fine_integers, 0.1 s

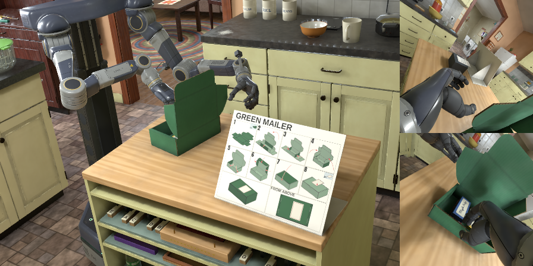R 489 18 77, 10 1 -100, 99 12 10, 19, tips 15 30 124, 21 62 125, 4 64 125, -13 63 122, -28 66 109. L 687 181 134, 17 -95 -25, -98 -18 1, 52, tips 15 -13 124, 21 -80 125, 3 -80 125, -12 -81 122, -27 -83 109. Base. Camera 1872 -1029 885, -68 57 -46, 68 73 -9
48908,1769,7654,20425,22975,1154,1880,1503,2950,12419,2052,6244,12493,436,6415,12498,-1279,6323,12180,-2754,6593,10891,68710,18128,13427,15489,-12795,11867,5200,1486,-1312,12436,2118,-7993,12488,350,-8030,12487,-1241,-8094,12156,-2728,-8322,10928,0,0,0

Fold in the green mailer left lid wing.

49039,1739,6203,20421,22974,1175,1213,1501,3294,12420,2053,5857,12506,436,6023,12499,-1280,5724,12182,-2755,6099,10891,68710,18111,13434,15493,-12796,11862,5202,1467,-1320,12431,2113,-8035,12474,318,-8088,12483,-1234,-8048,12159,-2731,-8324,10926,-2,2,-2
